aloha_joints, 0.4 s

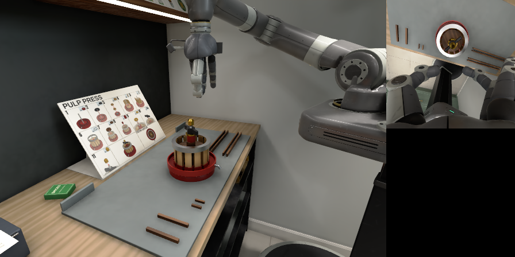R joints 16 72 107 109 -110 123 105, 409 321 296, 1 0 -100, 63 -77 0, 49, tips 0 -36 161, 30 121 161, 0 37 167, -30 120 161. Torso joints 797. Base. Camera -89 778 429, 71 -61 -35, -65 -76 -2
[0.285, 1.258, 1.871, 1.904, -1.927, 2.155, 1.835, 0.32, 0.000, -0.036, 0.161, 0.030, 0.121, 0.161, 0.000, 0.037, 0.167, -0.030, 0.120, 0.161, 0.797, 0.000, 0.000, 0.000]

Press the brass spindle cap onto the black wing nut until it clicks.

[0.346, 1.215, 1.996, 2.010, -1.847, 2.219, 1.892, 0.65, 0.000, -0.062, 0.176, 0.030, 0.124, 0.158, 0.000, 0.061, 0.178, -0.030, 0.125, 0.157, 0.796, 0.000, 0.000, 0.000]
